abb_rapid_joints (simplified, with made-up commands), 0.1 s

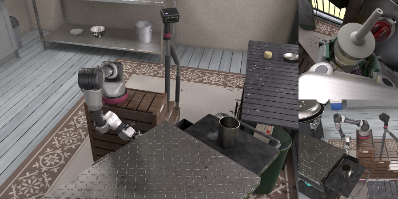R joints -10 61 136 117 66 -25, 543 205 745, 13 85 -51, 99 -9 11, 69. Camera 1775 657 1948, -79 -26 -56, -30 95 -2
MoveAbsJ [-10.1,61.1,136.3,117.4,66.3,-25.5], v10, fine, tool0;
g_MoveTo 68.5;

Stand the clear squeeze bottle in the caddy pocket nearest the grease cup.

MoveAbsJ [-10.6,65.5,133.4,118.5,67.0,-26.8], v200, fine, tool0;
g_MoveTo 65.7;
